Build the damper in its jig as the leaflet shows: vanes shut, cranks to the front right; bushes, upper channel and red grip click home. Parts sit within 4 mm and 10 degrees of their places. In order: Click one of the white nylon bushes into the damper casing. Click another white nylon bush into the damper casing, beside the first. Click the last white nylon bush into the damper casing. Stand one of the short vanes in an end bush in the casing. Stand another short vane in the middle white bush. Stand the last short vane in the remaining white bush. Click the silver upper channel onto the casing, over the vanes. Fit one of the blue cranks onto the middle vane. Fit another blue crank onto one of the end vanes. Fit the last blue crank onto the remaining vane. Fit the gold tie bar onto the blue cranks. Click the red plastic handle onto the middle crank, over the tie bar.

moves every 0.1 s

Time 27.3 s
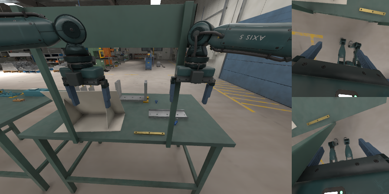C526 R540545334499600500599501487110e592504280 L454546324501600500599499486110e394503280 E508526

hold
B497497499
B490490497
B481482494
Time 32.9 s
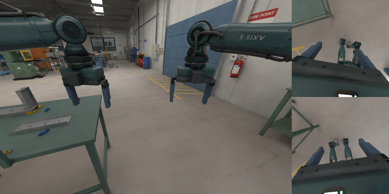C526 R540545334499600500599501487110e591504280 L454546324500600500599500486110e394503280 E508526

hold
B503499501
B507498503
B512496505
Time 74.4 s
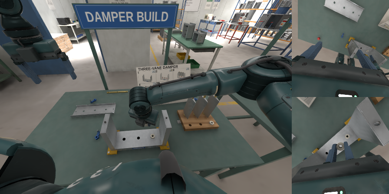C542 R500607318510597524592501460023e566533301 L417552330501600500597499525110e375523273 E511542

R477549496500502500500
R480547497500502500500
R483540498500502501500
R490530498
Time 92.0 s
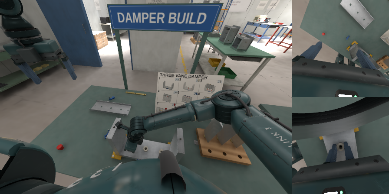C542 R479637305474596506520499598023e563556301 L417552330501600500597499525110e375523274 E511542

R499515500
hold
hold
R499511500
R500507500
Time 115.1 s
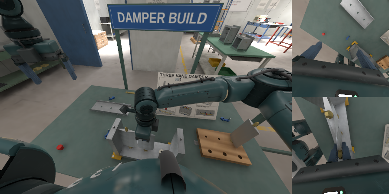C542 R500603300499600500520500598013e575538300 L417552330501600500597499525110e375523273 E511542

R500502500
hold
hold
R500501500500500500522
R500500500
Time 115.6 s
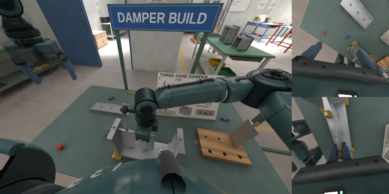C542 R500604300499600500520500598018e575539300 L417552330501600500597499525110e375524273 E511542

hold
hold
hold
hold
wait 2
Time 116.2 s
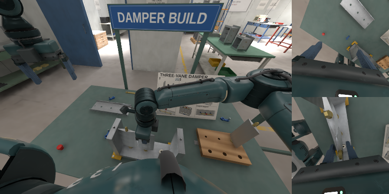C542 R500604300499600500520500598035e575539300 L417552330501600500597499525110e375523273 E511542

R500494500
R500485500
R500473500e503481498
R501464500e504477497
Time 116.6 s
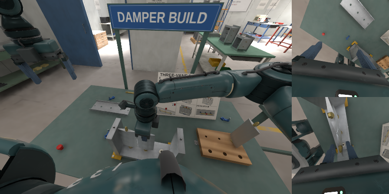C542 R500595300499600500520500598035e575534299 L417552330501600500597499525110e375523273 E511542

R506465501500503500500
R513472501500506500500
R526481502500510500500
R539486503500514500505
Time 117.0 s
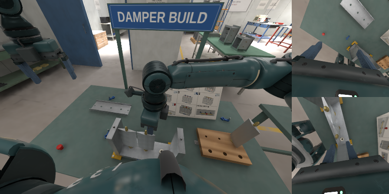C542 R508584301499600501530500595036e582528297 L417552330501600500597499525110e375523273 E511542

R549489503500518500500
R552491503500520500500
R553492503500520500500
R553493504499519500500e543497468
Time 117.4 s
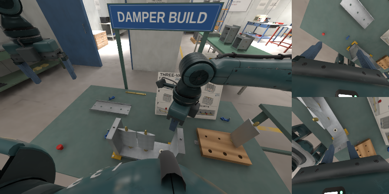C542 R530580302498600501556500583040e602527287 L417552330501600500597499525110e375523273 E511542

R553493504499519499500
R553494504500520499500
R553497504500520500500
R553499505500519500500
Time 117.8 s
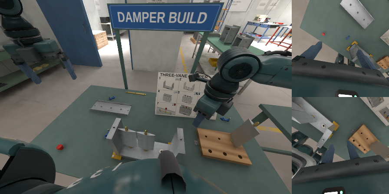C542 R552578304498600501577501564040e618528271 L417552330501600500597499525110e375523273 E511542

R553502505500519499500
R553503506500519499500
R554504506500520500500e519506463
R553505505500520500500
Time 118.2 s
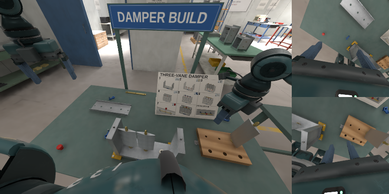C542 R575579306498600501592501539040e629531255 L417552330501600500597499525110e375523273 E511542

R553505505500519500500
R553505506500519499500
R553505506500519499500
R553505506500520499500
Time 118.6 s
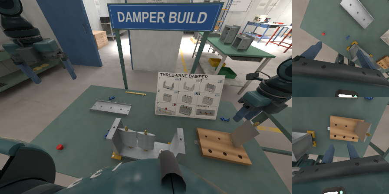C542 R598582309499600501599501512040e633535243 L417552330501600500597499525110e375523273 E511542

R553506505500520500500
R552507505500519500500
R545509505500516500500e502501489
R536510504500514499500
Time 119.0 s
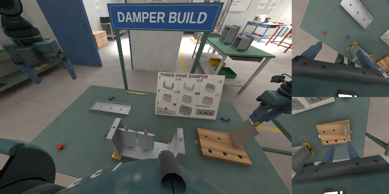C542 R618585311499600501599502486040e634537237 L417552330501600500597499525110e375523273 E511542

R522512503500509499500
R509513501
R502508501
R500503500
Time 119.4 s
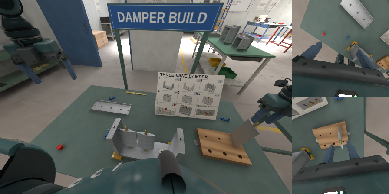C542 R623589311499600501598501480040e635538236 L417552330501600500597499525110e375523273 E511542

hold
hold
R500505500
R500511500
R500518500
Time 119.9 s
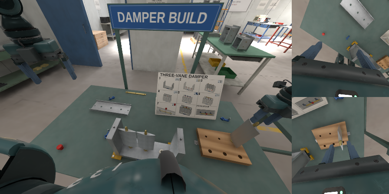C542 R622591311500600501598501481040e635538236 L417552330501600500597499525110e375523273 E511542

R500523500
R500526500
R500525500
R500520500
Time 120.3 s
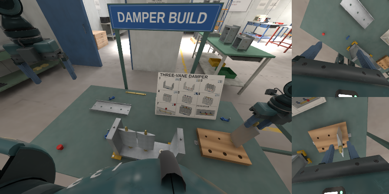C542 R623602311500600501598501481040e635540236 L417552330501600500597499525110e375523273 E511542

R500514500
R500507500
hold
R500500500
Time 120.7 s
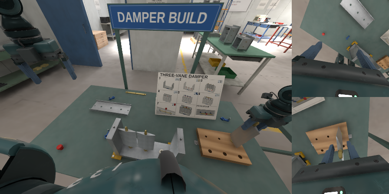C542 R623605311500600501598501481040e635541237 L417552330501600500597499525110e375523273 E511542

R500500500500500500460
hold
hold
hold
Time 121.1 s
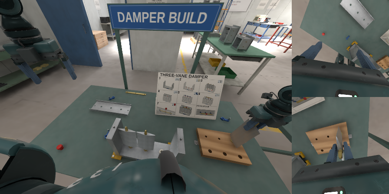C542 R623605311500600501598501481016e635541237 L417552330501600500597499525110e375523273 E511542

hold
hold
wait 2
R500494500
R500486500
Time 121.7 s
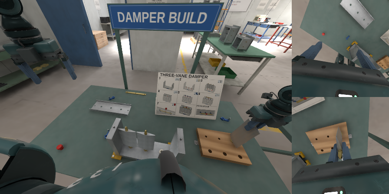C542 R623605311500600501598501481013e635541237 L417552330501600500597499525110e375523273 E511542

R498477501
R494473502
R481475504
R468480507e497491513
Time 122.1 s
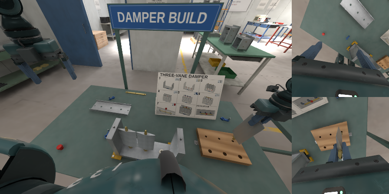C542 R619595312499600501598501481013e634539237 L417552330501600500597499525110e375523273 E511542

R456484510e496491519
R450486511e494492524
R447487511500500500500e491494530
R448487512e489493532
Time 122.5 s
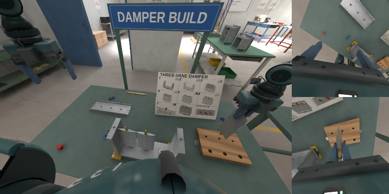C542 R599589316500600501598500481013e632536248 L417552330501600500597499525110e375523273 E511542

R447487511501498500500e487490532
R447488511501496500500
R447489510500490500500
R447489510500485500500
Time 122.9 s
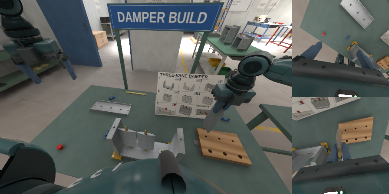C542 R577584321500600502599500488013e625532262 L417552330501600500597499525110e375523273 E511542

R447491509500482500500
R446493508500482501500e472492535
R445496506500482501500e469492534
R445498505500482500500e468496532
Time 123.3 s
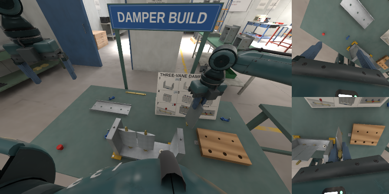C542 R554581324499600501599500514013e613529277 L417552330501600500597499525110e375523273 E511542

R445502500500482500500e466498530
R447506495500482500500e467499526
R452510484500482500500
R458514473500482501500
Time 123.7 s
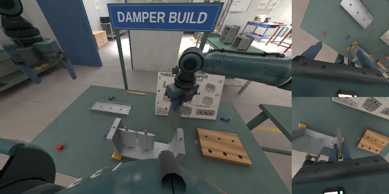C542 R531584322500600501592500539013e599529289 L417552330501600500597499525110e375523273 E511542

R469515461500482501500
R480515454500482500500
R489515454500483500500
R493516459499485500500e501505501
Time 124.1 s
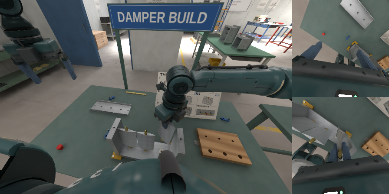C542 R521591304499600502579500562013e596532291 L417552330501600500597499525110e375523273 E511542

R496514472499490500500
R498511485499495500500
R499506495500498500500
R500502499500499500500
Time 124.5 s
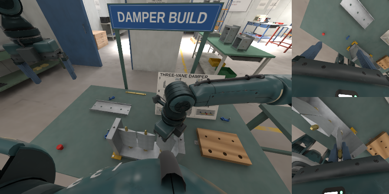C542 R520596296499600501572500569013e595534292 L417552330501600500597499525110e375523273 E511542

hold
hold
R500499500500498500500
R501499500500495500500
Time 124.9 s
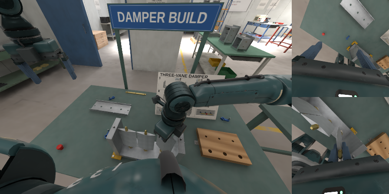C542 R520596296499600501570500571013e595534292 L417552330501600500597499525110e375523273 E511542

R501499500500490500500
R500500500500486500500
R500500500500483500500
R500499500500481500500
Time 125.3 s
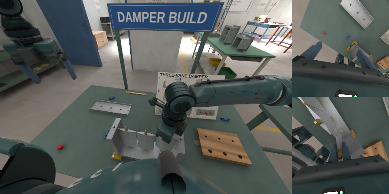C542 R520596296499600501554500584013e596535292 L417552330501600500597499525110e375523273 E511542

R500499500500480500500
R500499500500481500500
R500500500500482500500
R500500500500484500500
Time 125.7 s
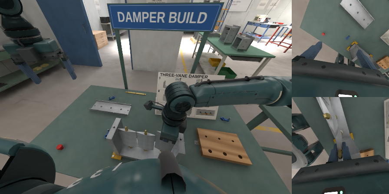C542 R520596296499600500529500596013e596535292 L417552330501600500597499525110e375523273 E511542

R500503500500488500500
R500506500500492500500
R500511500
R500514500
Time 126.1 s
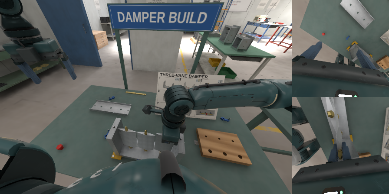C542 R520599296499600501519500598014e596537292 L417552330501600500597499525110e375523273 E511542

R500514500
R500511499e498504501
R500506499e500500500
hold
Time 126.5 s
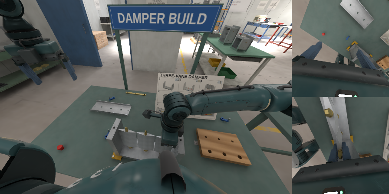C542 R520603296499600501519499598013e595539292 L417552330501600500597499525110e375523273 E511542

hold
hold
R500501500499500500522
hold
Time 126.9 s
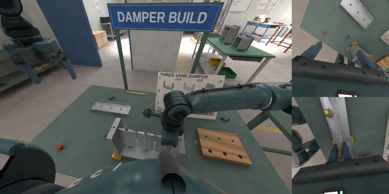C542 R520603296499600500519500598020e595539292 L417552330501600500597499525110e375523273 E511542

R500500500500500500500
hold
hold
hold
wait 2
